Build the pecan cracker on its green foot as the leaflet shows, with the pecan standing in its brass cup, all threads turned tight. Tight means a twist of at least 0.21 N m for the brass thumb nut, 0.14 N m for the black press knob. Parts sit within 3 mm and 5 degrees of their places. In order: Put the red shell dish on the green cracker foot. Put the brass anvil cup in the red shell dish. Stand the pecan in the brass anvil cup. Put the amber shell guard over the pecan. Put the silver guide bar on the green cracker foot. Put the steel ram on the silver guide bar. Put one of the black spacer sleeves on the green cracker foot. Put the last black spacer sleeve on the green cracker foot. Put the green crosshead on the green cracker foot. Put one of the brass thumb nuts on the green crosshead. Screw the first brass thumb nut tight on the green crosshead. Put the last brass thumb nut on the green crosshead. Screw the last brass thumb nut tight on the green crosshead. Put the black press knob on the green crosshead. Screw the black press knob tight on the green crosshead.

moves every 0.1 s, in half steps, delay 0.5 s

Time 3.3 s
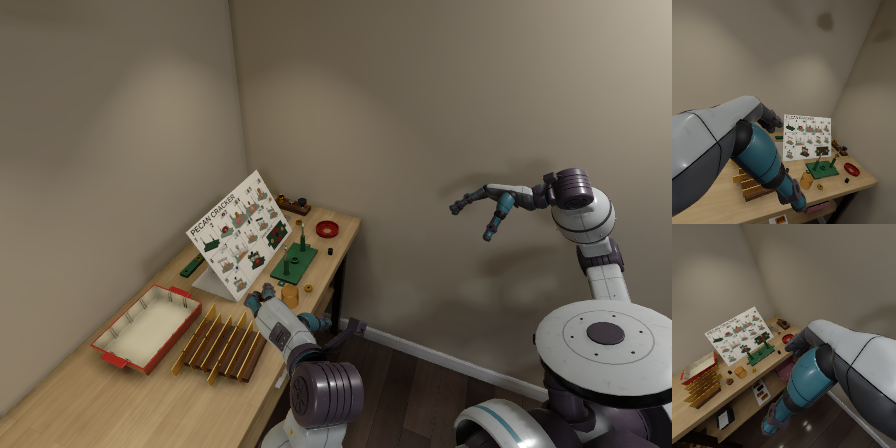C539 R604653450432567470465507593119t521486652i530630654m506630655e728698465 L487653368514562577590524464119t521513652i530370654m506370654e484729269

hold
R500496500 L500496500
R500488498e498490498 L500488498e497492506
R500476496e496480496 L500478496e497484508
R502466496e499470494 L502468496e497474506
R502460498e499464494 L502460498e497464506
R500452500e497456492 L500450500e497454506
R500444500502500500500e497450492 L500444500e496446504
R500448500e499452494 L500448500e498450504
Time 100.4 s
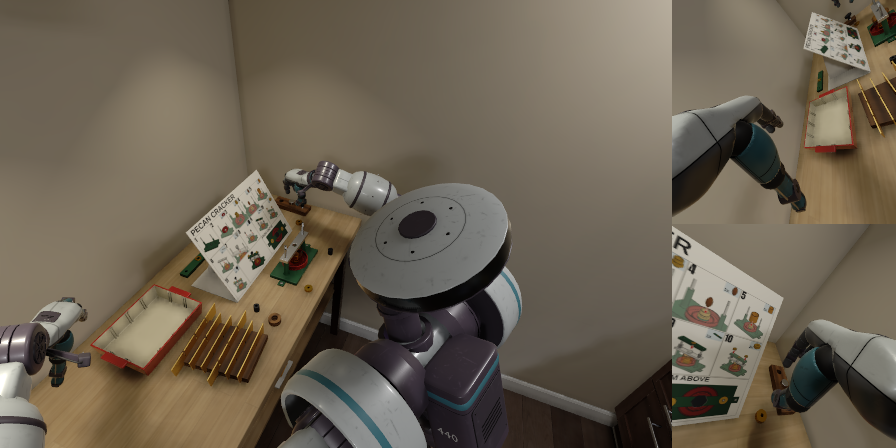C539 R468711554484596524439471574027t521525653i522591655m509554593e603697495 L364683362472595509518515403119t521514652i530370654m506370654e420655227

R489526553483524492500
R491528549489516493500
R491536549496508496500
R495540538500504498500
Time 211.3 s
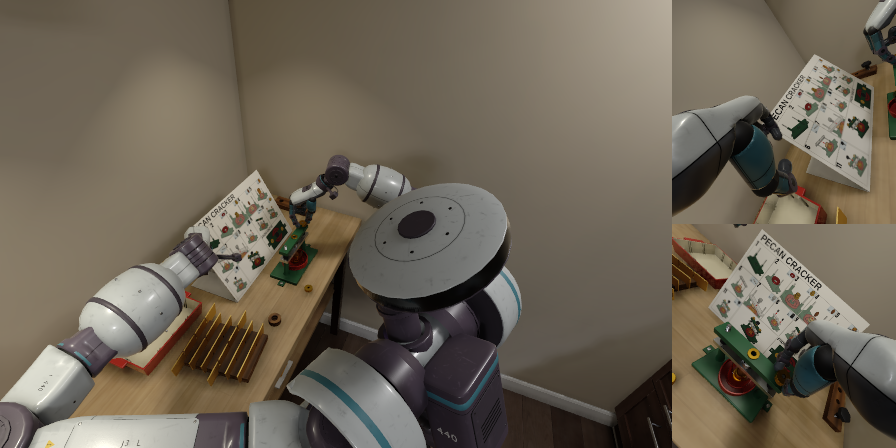C539 R481713516500600500401500511002t508543654i536575655m509555588e614690495 L410696445481594527532533411023t524472633i525411636m509446593e390651297

Rt503499499i498503500
Rt500496500i499505500
Rt498496500i501505500
Rt492499500i507502500
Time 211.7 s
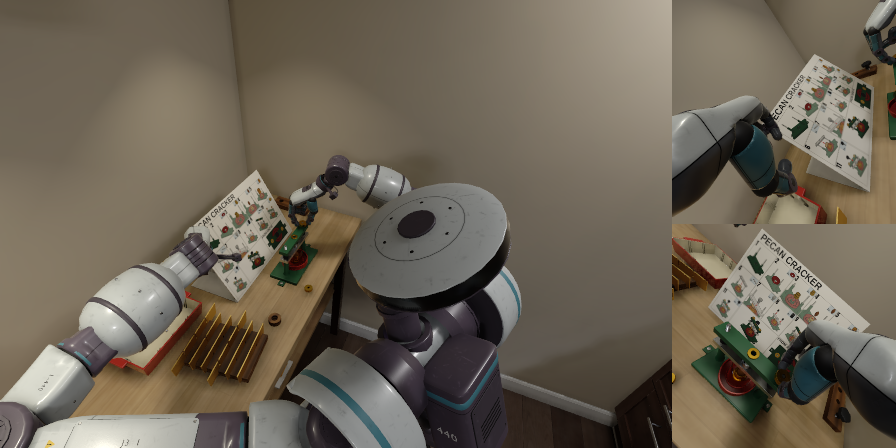C539 R481713516499600500401499511009t516538654i528579655m509555588e614690495 L410696445481594527532533411023t524472633i525411636m509446593e390651297

Rt486504500i514497500
Rt483508500i516492500
Rt488510500i512490500
Rt498511500i503490499
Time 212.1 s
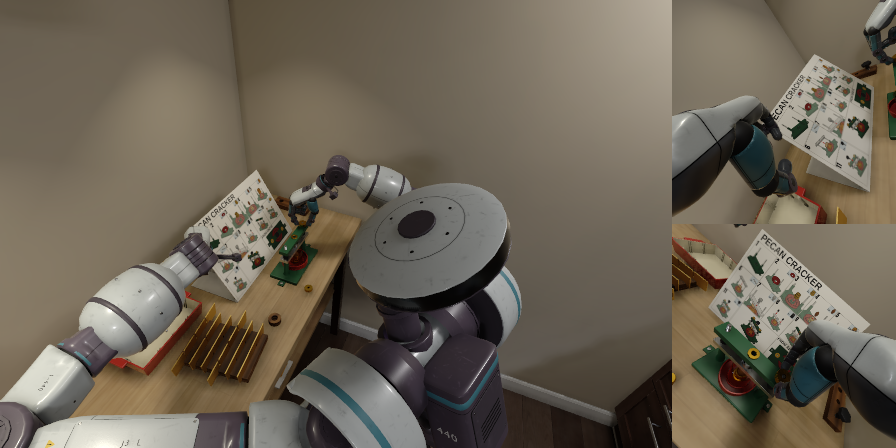C539 R481713516499600500401499511013t521536653i523583655m509555588e614690495 L410696445481594527532533411023t524472633i525411636m509446593e390651297

Rt507514499i495487497
Rt512515498i492486496
Rt514509499i494491497
hold
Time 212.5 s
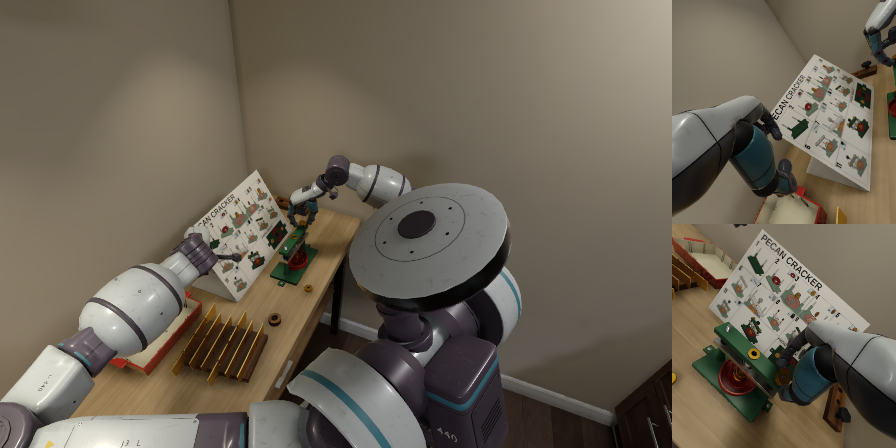C539 R481713516500600500401500511011t507537654i537582655m509555588e614690495 L410696445481594527532533411023t524472633i525411636m509446593e390651297

Rt514509498i494491496
Rt514510498i494491496
Rt514511496i493491495
Rt514512496i493490496
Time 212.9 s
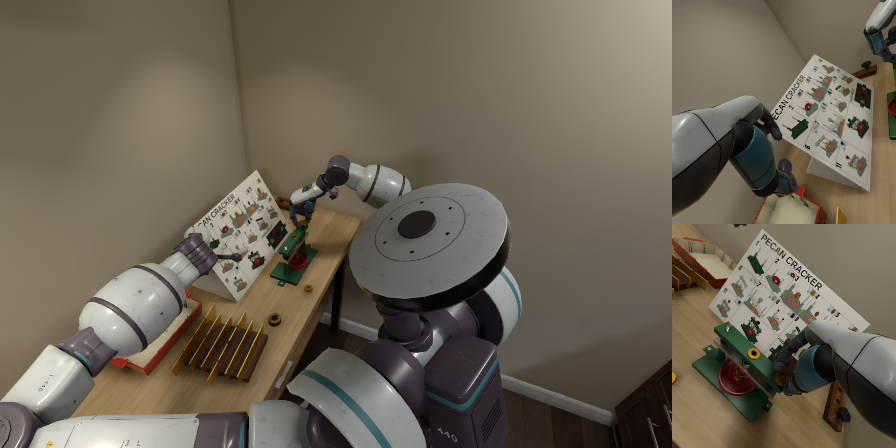C539 R481713516500600500401500511000t504546653i539572654m509555588e614690495 L410695445481594527532533411023t524472633i525411636m509446593e390651297

Rt514513495i493489495
Rt513515495i494488496
Rt512516495
Rt504500499i497502500
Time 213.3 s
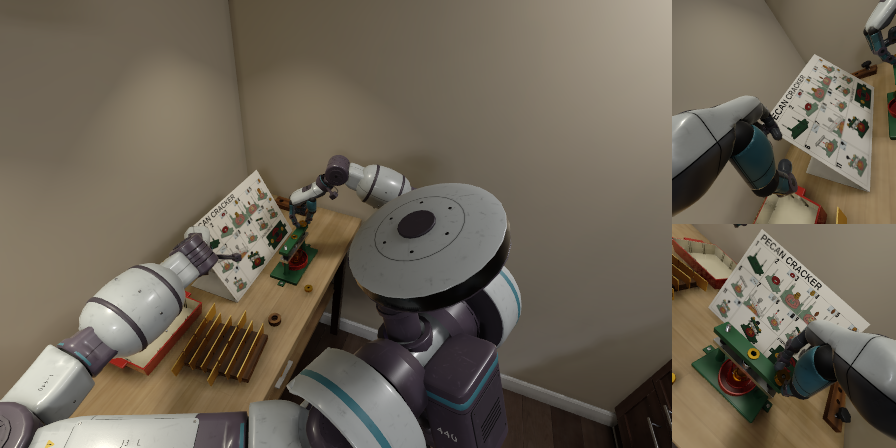C539 R481713516499600500401499511002t508542654i536575655m509555588e614690495 L410696445481594527532533411023t524472633i525411636m509446593e390651297

Rt501497499i499504500
Rt499496500i500505500
Rt495498500i505503500
Rt488502500i511499500
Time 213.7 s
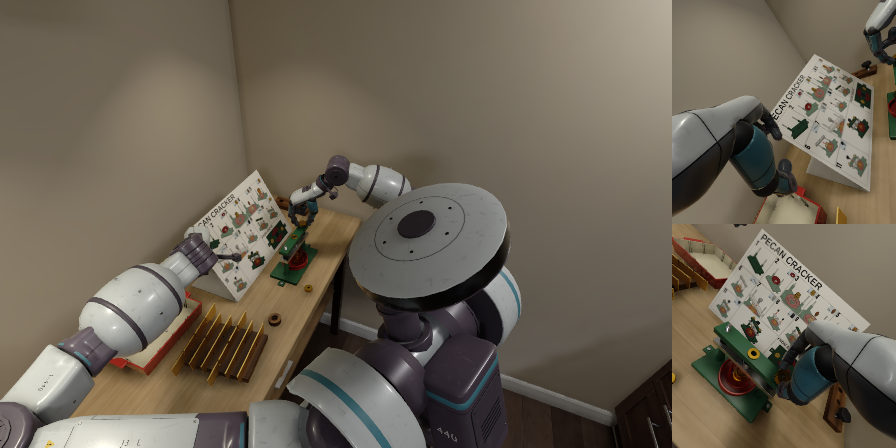C539 R481713516499600500401499511009t518537653i526580654m509555588e614690495 L410696445481594527532532411023t524472633i525411636m509446593e390651297

Rt484507500i516493500
Rt485510500i514491500
Rt493510500i507491499
Rt503512499i498489498
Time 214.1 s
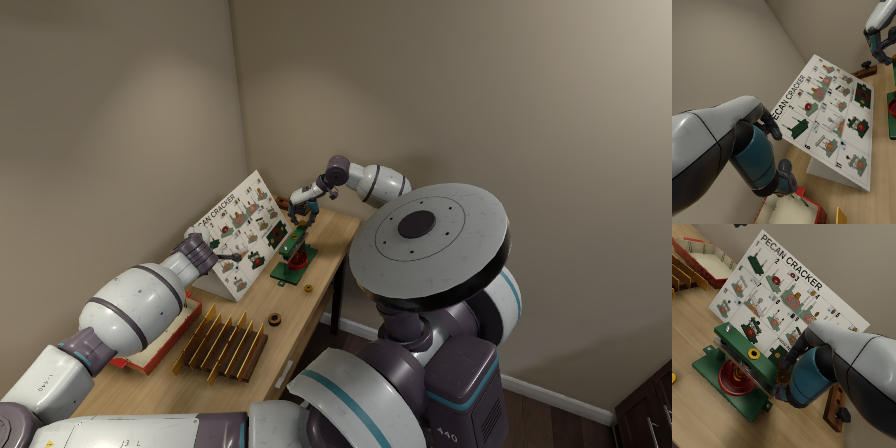C539 R481713516499600500401499511014t521535653i523584654m509555588e614690495 L410695445481594527532533411023t524472633i525411636m509446593e390651297

Rt511514498i493486496
Rt514510499i493489497
hold
Rt513508499i494491497
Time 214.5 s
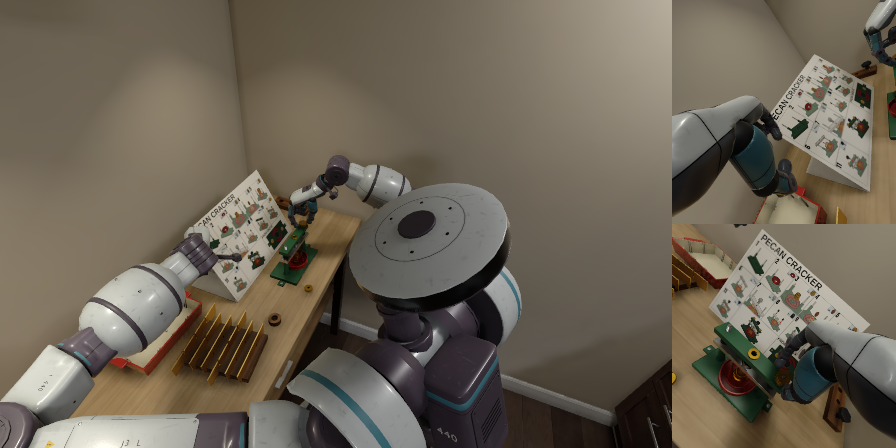C539 R481713516500600500401500511008t505539653i540579655m509555588e614690495 L410696445481594527532533411023t524472633i525411636m509446593e390651297

Rt514509498i494491496
Rt514510497i493491496
Rt515512496i493490495
Rt514513496i493489496
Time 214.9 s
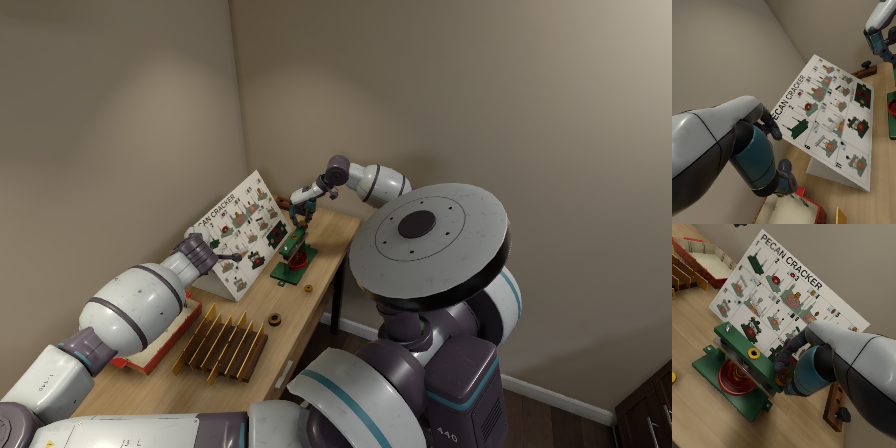C539 R481713516500600500401500511000t504546653i539572654m509555588e614690495 L410695445481594527532533411023t524472633i525411636m509446593e390651297

Rt513514496i494488496
Rt512516495i496487496
Rt505500499i496501500
Rt503498499i499503500
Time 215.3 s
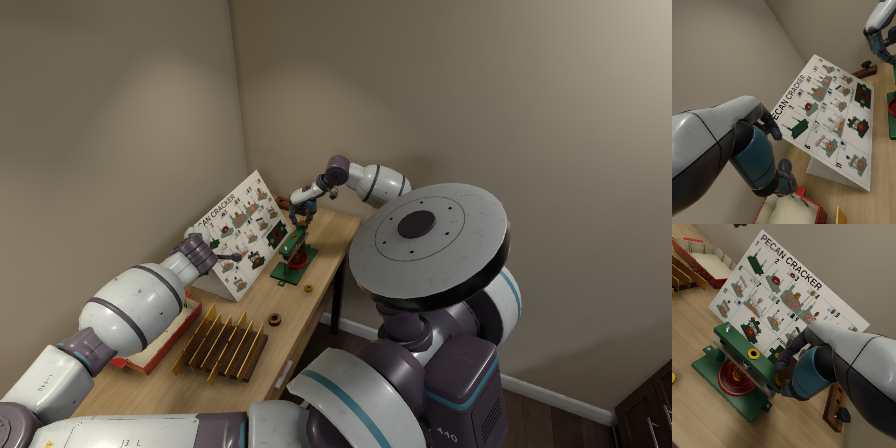C539 R481713516499600500401499511004t510541654i534576655m509555588e614690495 L410696445481594527532533411023t524472633i525411636m509446593e390651297

Rt501496500i500505500
Rt498497500i502504500
Rt491500500i508501500
Rt485505500i514496500
